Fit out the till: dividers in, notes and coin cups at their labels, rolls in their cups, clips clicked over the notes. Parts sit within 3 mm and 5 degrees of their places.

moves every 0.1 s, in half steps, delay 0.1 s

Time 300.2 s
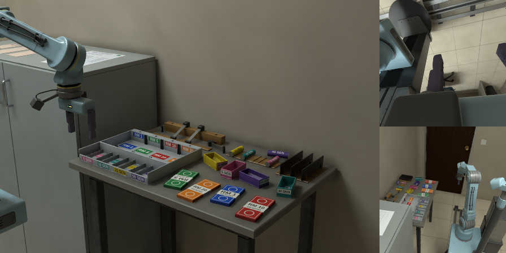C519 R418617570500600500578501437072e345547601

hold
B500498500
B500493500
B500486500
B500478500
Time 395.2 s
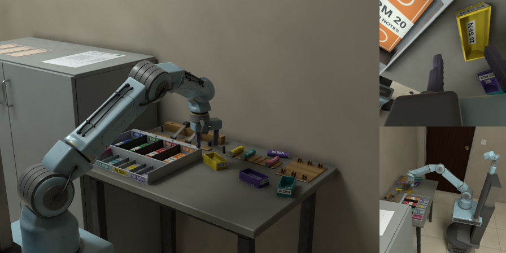C519 R508669667499600500590501543056e469592599

R536516491499488498500
R522514495
R511510499500498500500
hold
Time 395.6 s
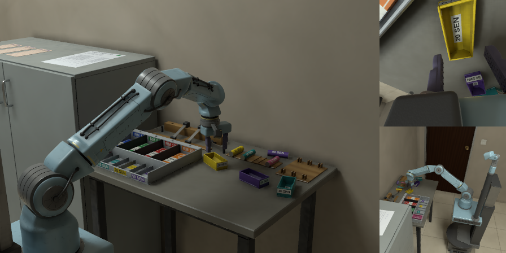C519 R512671666499600500589501547056e471596599

R500502500
hold
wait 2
R497508506
R494520510
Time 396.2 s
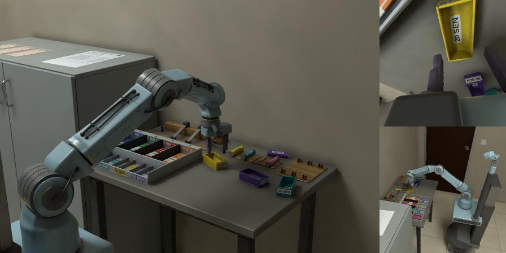C519 R512673667499600500589501546056e471597600

R494530510
R497534506
R501532506
R502524504
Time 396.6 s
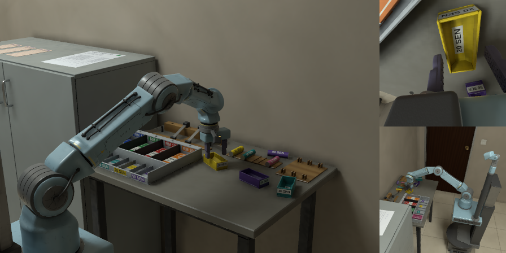C519 R511679668499600499589501546056e472600602

R504514503
R501508502
hold
R500500500
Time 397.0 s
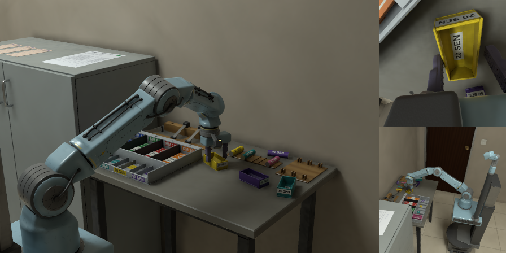C519 R512681668499600500589501546056e473602603

hold
hold
R500500500502500499487
hold
hold
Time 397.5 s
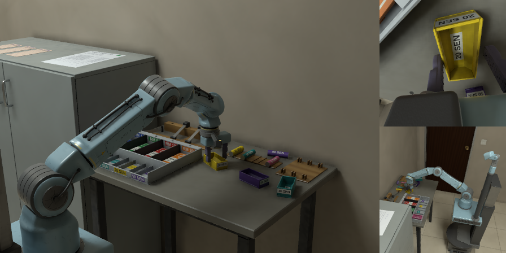C519 R512681668500600500589500546048e473601602

hold
R500500500500500500495
hold
R500498500
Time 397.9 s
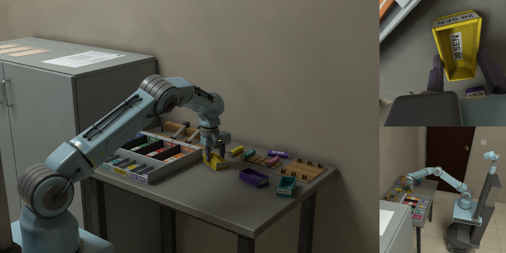C519 R512681668500600500589500546045e473601602

R500486500
R499468498
R495444498500502500500
R488430500500504500500
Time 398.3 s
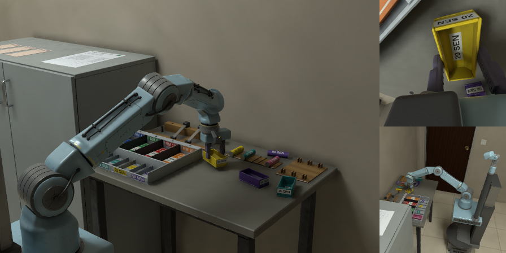C519 R512674668500600500589500546045e471598601

R472432499498512501500
R458448498498518501500
R443472497500524500500e476456486
R434488495500530500500
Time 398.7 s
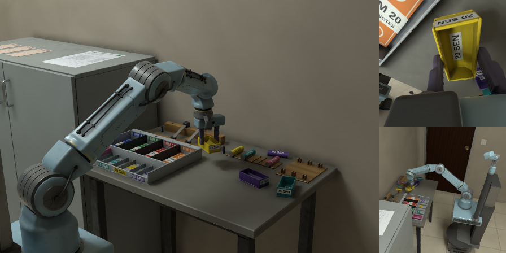C519 R503663668500600500594500534045e466588599

R425498496500534500500
R421500498500536500500
R420500496500536500500
R420500496501536502500
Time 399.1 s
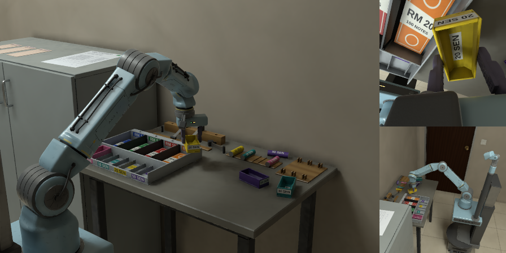C519 R486663667500600500600500508045e457579597

R418500497501536502500
R417500495498538501500
R420498496498536501500
R420498496500536500500
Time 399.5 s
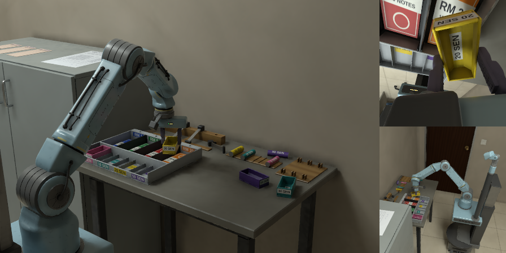C519 R468663666499600500598501481045e447572597

R422500495500536500500
R420500496500536500500
R423500497500536500500
R425500496500534500500
